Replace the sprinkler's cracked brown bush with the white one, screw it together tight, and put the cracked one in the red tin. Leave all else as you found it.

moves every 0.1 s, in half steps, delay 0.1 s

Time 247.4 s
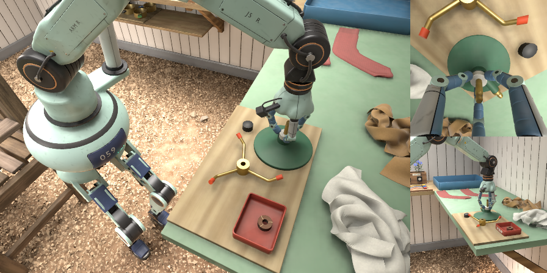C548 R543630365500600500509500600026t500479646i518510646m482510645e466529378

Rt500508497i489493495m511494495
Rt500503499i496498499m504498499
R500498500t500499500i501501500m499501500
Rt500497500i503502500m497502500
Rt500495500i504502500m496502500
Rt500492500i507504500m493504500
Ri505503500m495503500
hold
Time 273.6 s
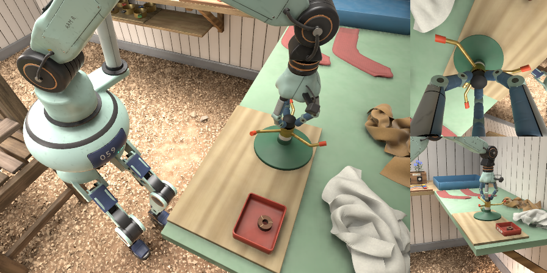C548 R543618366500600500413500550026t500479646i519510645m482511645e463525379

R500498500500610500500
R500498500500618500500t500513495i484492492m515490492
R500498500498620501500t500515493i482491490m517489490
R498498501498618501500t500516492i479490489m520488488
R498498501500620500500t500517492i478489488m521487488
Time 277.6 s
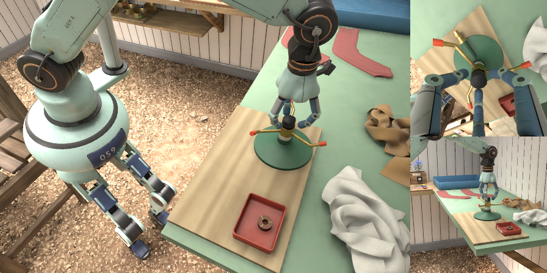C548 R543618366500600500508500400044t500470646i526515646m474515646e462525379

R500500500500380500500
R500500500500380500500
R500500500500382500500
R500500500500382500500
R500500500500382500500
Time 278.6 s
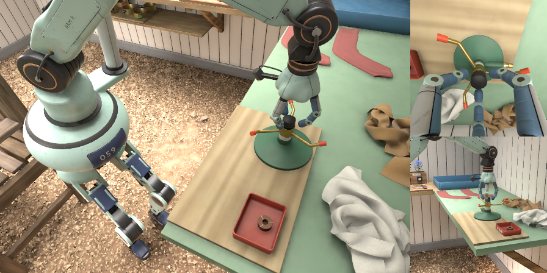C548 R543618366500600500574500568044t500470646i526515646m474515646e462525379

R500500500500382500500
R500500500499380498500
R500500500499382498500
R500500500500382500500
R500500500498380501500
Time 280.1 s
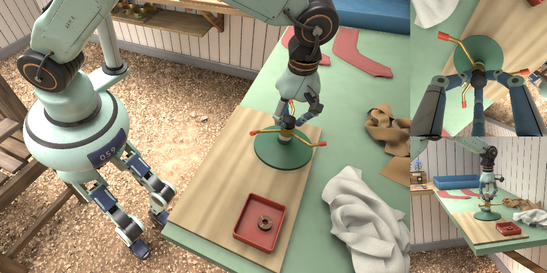C548 R543618366500600500408500540029t500478647i520511646m481511647e463525379

R500500500500590500500i486493492
R500498500500608500500t500511495i485493493
R500498500500618500500t500512494i484492492m515489491
R500498500500618500500t500514494i482491491m517488490
R500498500500620500500t500516492i480490489m519487488
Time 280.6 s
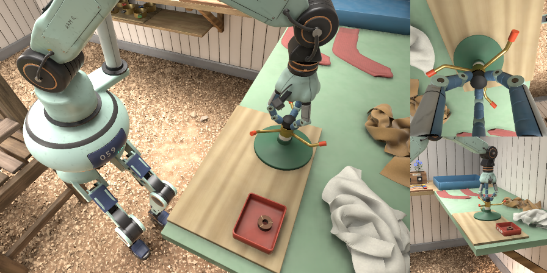C548 R543618366500600500477500597026t500479646i519510645m482511645e463525379

R500498500500618500500t500517492i479489488m520486488
R500498500500620500500
R500498500500620500500i479490488
R500498500500618500500
R500498500500618500500
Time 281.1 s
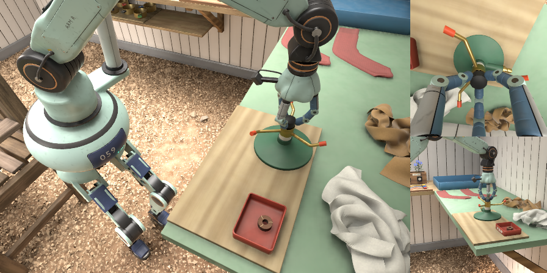C548 R543618366500600500576500564025t500480646i518510645m483511645e463525379

R500498500500620500500
R500498500500618500500
R500498500500618500500
R500498500500620500500
R500498500502618499500m519485488
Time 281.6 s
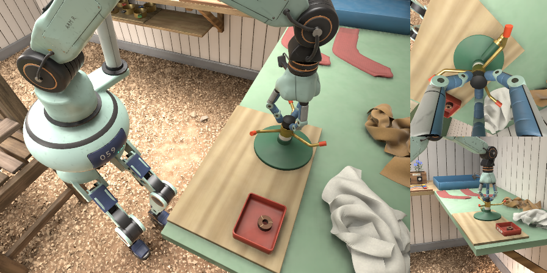C548 R543618366500600500591500459025t500479646i518510645m483511645e463525379

R500498500502618499500
R500498500500618500500
R500498500500620500500
R500498500500618500500
R500498500500620500500
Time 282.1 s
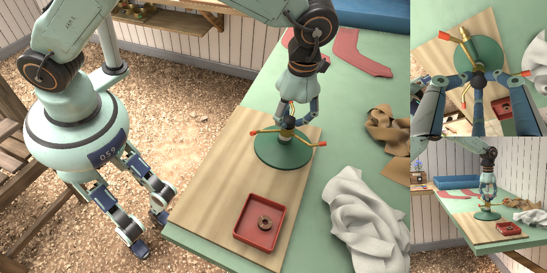C548 R543618366500600500504500400025t500479646i518510645m482510645e463525379

R500498500500620500500
R500498500500620500500
R500498500498620501500
R500498500498618501500t500513494i484492492m515489491
R500498500500600500500t500504499i494497498m505496498
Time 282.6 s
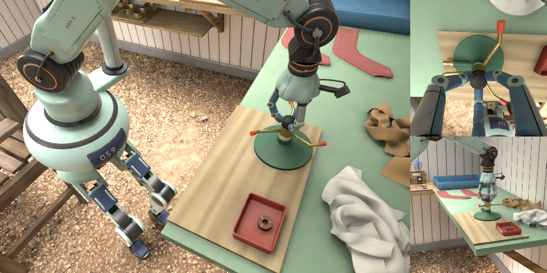C548 R543618366500600500412500452025t500480646i518510645m482510645e463525379

R498498501500578500500t500499500i501500500m499500500
R498498501500546500500t500497500i503501500m498501500
Rt500495500i504503500m496502500
Rt500493500i506505500m493504500
hold
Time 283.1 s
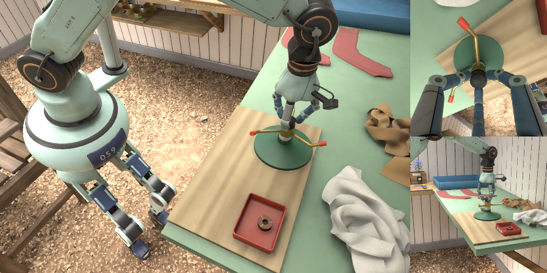C548 R543618366500600500400500498034t500475646i522512646m479512646e463525379

hold
R502500499500468500500i501501501m498501501
R500500500500436500500
R500500500500414500500
R500500500500404500500
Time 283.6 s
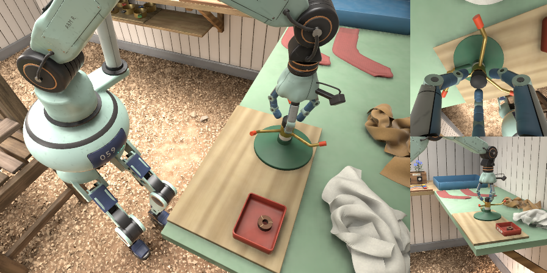C548 R543618366500600500405500467045t500470646i526516647m473516647e463525379

R500500500500398500500
R500500500500396500500
R500500500500394500500
R500500500500396500500
R500500500500398500500
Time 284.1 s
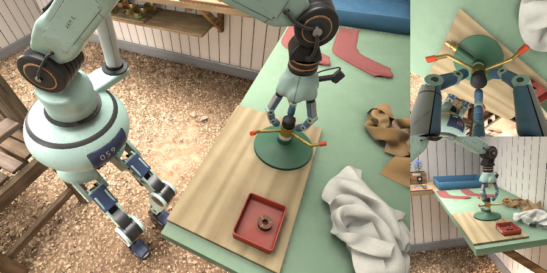C548 R543618366500600500473500404045t500470646i526515647m473516647e463525379

R500500500500398500500
R500500500500396500500
R500500500500396500500
R500500500500396500500
R500500500500398500500t500505501i496497500m505497500
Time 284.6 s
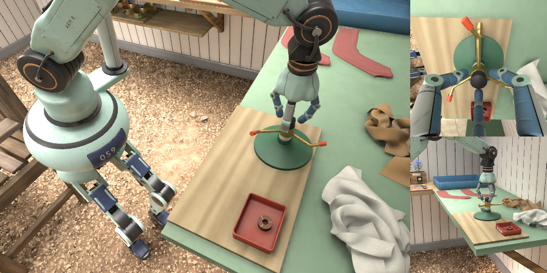C548 R543618366500600500563500423045t500470646i526515647m473516647e463525379

R500500500500408500500t500509501
R500500500500424500500t500505500i495497500m505497500
R500500500500456500500t500505500i495497500m505497500
Rt500502500i498499500m502499500
Rt500508497i492496496m508495496
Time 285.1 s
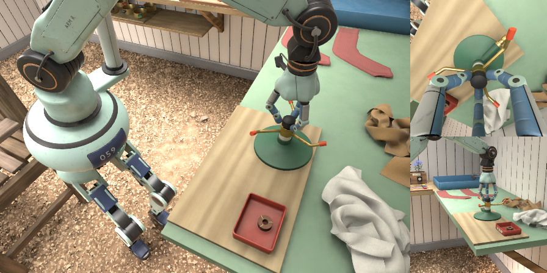C548 R543618366500600500597500477030t500477647i520512647m480512647e462525379

Rt500515493i483490491m517490491
R500500500500504500500t500521489i476486485m524486485
R500500500500530500500t500523488i474485483m527484483
R502500499500562500500t500523487i473484482m527484482
R502500499500586500500
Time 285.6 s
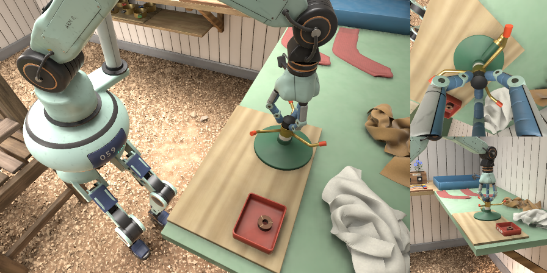C548 R543618366500600500593500462025t500480646i518511645m482511646e462525379

R500500500500598500500i473485482
R500500500500600500500
R502500499500602500500
R502500499500604500500
R499500498500602500500
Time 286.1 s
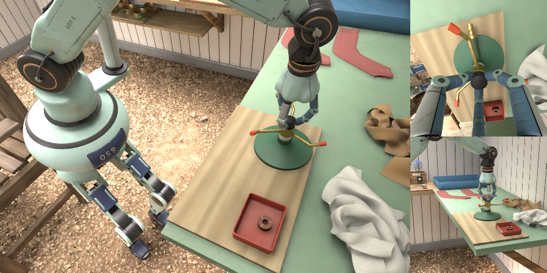C548 R543619366499600500526500404025t500480646i518510645m482511645e463525379

R499500498499602498500
R499500498499602498500
R499500498500590500500
R500500497500574500500m524482483
R500500497500558500500i470490482m523480483
